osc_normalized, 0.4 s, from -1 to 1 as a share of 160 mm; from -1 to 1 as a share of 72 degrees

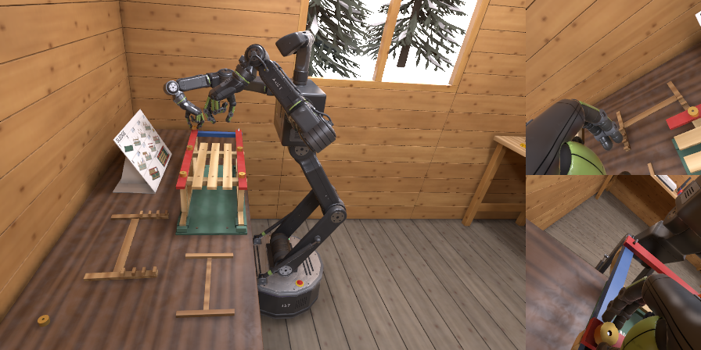R 502 -214 221, -1 0 -100, -100 3 1, 21, tips 15 28 124, 24 64 125, 6 64 125, -10 40 65, -21 39 59. L 363 401 480, 1 1 -100, -99 -17 -1, 33, tips 16 -23 124, 24 -71 126, 7 -71 125, -10 -40 66, -21 -39 60. Base. Camera 355 1404 831, -13 -87 -48, -99 10 7

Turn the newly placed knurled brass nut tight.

[-0.006, 0.004, -0.004, -0.009, -0.006, -0.587, 0.90, -0.001, 0.001, -0.002, -0.002, -0.007, -0.006, 0.003, -0.004, -0.001, 0.000, 0.000, -0.015, 0.006, 0.007, -0.015, 0.001, 0.000, 0.000, 0.000, 0.000, 0.000, 0.32, 0.000, 0.000, 0.000, 0.000, 0.000, 0.000, 0.000, 0.000, 0.000, 0.000, 0.000, 0.000, 0.000, 0.000, 0.000, 0.000, 0.000, 0.000]
